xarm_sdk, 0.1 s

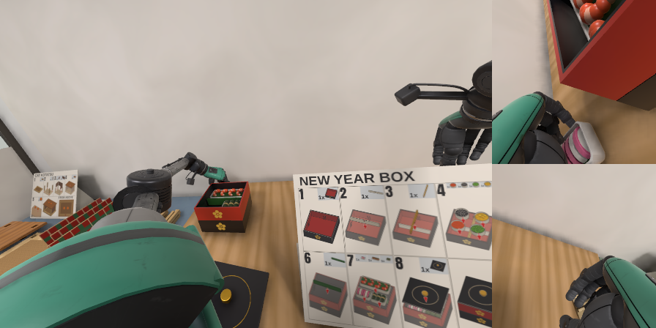R 657 135 237, 7 2 -100, 95 31 8, 18, tips 15 30 124, 20 63 125, 3 63 126, -13 63 122, -28 66 110. L 372 790 28, 17 29 -94, -85 53 1, 36, tips 15 -11 125, 15 -81 126, 7 -43 73, -10 -40 65, -21 -39 59. Base. Head 57 17. Camera 141 79 447, 45 80 -39, 83 -54 -17
right.set_servo_cartesian([657.0, 135.0, 237.4, 175.6, 0.1, 108.2])
right.set_gripper_position(160)
right.move_thumb(14.9, 30.0, 124.3)
right.move_index(20.4, 63.5, 124.9)
right.move_middle(3.4, 62.8, 125.7)
right.move_ring(-13.0, 63.4, 121.7)
right.move_little(-27.7, 65.9, 109.6)
left.set_servo_cartesian([372.5, 789.5, 28.3, 179.3, 19.9, -122.3])
left.set_gripper_position(317)
left.move_thumb(15.2, -11.2, 124.5)
left.move_index(15.3, -80.7, 125.7)
left.move_middle(6.5, -43.3, 73.2)
left.move_ring(-10.1, -40.0, 64.8)
left.move_little(-21.2, -39.1, 58.6)
base.move(0.0, 0.0, 0.0)
head.move(57.3, 17.3)

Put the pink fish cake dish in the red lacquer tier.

right.set_gripper_position(159)
right.move_thumb(14.8, 29.8, 124.5)
right.move_little(-27.6, 66.0, 109.6)
left.set_servo_cartesian([372.5, 789.5, 28.5, 179.3, 19.9, -122.3])
left.set_gripper_position(168)
left.move_thumb(16.1, -24.1, 123.6)
left.move_index(16.7, -66.1, 123.7)
left.move_middle(6.2, -43.3, 71.5)
left.move_ring(-9.9, -40.0, 63.6)
left.move_little(-20.9, -39.1, 57.3)
